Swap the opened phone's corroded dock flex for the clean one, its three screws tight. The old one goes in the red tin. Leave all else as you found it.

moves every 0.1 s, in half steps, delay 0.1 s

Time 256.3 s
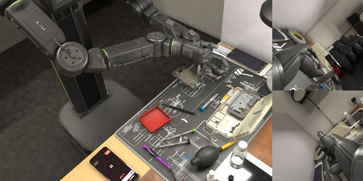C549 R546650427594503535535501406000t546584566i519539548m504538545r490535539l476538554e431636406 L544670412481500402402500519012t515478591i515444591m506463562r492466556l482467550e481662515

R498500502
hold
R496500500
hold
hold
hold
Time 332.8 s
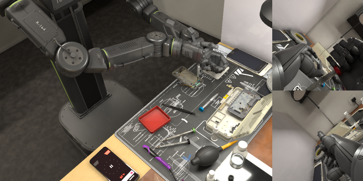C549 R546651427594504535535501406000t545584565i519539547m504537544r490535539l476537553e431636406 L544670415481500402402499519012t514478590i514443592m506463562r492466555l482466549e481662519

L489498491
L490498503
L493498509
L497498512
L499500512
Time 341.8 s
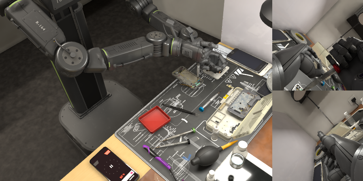C549 R546650428594504535535501406000t545584565i519539547m504537544r490535539l476537553e431636406 L543670416481500402402499519012t515478590i514443592m506463562r492466555l482466549e481662520

L497498512t499501500
L499498512
L503498508
L506498501
L507498489
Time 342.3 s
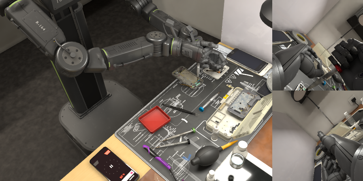C549 R546650428594504535535501406000t545584565i519539547m504537544r490535539l476537553e431636406 L543670418481500402402499519012t514478590i514443592m506463562r492466555l482466549e480662522

L503496477
L499496470t501500500
L497498470
L496498478
hold
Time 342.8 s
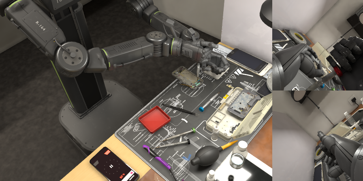C549 R546650427594504535535501406000t545584565i519539547m504537544r490535539l476537553e431636406 L544669414481500402402500519012t514478590i514443592m506463562r492466555l482466549e481661517

hold
hold
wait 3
L493498505
L487496510
L487498514
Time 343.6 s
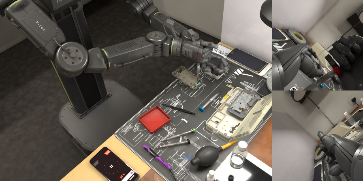C549 R546650427594504535535501406000t545584565i519539547m504537544r490535539l476537553e431636406 L543670413481500402402499519012t515478590i514443592m506463562r492466555l482466549e481661516

R496500500 L491498513
L497498510
L499498510
L499500510
R498498500 L499500510t499500501
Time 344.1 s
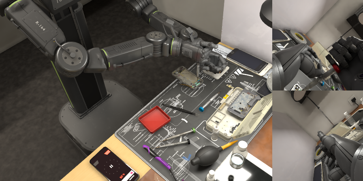C549 R546650427594504535535501406000t545584565i519539547m504537544r490535539l476537553e431636406 L543670416481500402402499519012t515478590i514443592m506463562r492466555l482466549e481662519

L503500508
L506498501
L507498495
L505498487
L500498482
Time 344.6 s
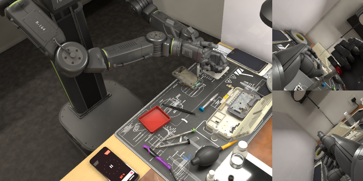C549 R546650428594504535535501406000t545584565i519539547m504537544r490535539l476537553e431636406 L544670416481500402402499519012t514478591i514443592m506463562r492466555l482466549e481662519

L497496478
L496496482
hold
hold
hold
